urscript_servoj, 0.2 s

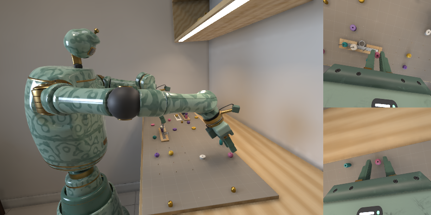R joints 100 34 -102 67 -120 64 20, 713 -257 60, 48 2 -88, 4 -100 0, 33. L joints 89 4 -76 101 112 -134 -39, 469 -40 118, 32 2 -95, 5 -100 0, 14. Torso joints 274. Base. Camera 443 -843 391, 3 97 -25, 100 -5 -8
servoj([1.7468, 0.5871, -1.7802, 1.1712, -2.0993, 1.1229, 0.3505]) # right
rq_move(178) # right
servoj([1.5521, 0.0772, -1.3334, 1.7606, 1.9466, -2.3460, -0.6720]) # left
rq_move(221) # left
set_torso([0.274])
set_base([0.000, 0.000, 0.0000])

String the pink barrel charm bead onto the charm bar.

servoj([1.7299, 0.5790, -1.7769, 1.1546, -2.0963, 1.1059, 0.3420]) # right
servoj([1.5235, 0.0785, -1.3377, 1.7603, 1.9097, -2.3365, -0.6855]) # left
rq_move(232) # left
set_base([0.000, 0.000, 0.0001])
